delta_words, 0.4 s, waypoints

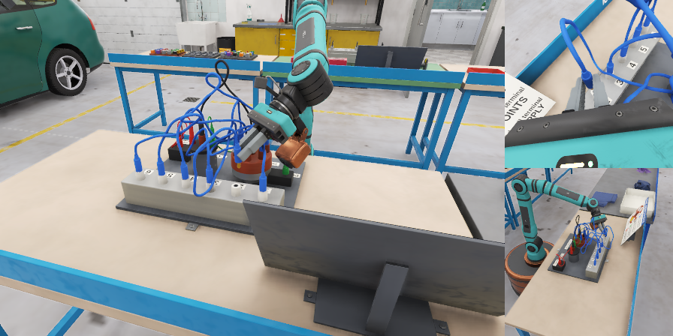R -26 306 597, -70 58 -41, -51 0 86, 15. Base. Camera 485, 0 50 87, 100 0 0

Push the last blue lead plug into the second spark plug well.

R left 6 down 35 near 2 ccw 2 tipleft 1 close 15 B500501500
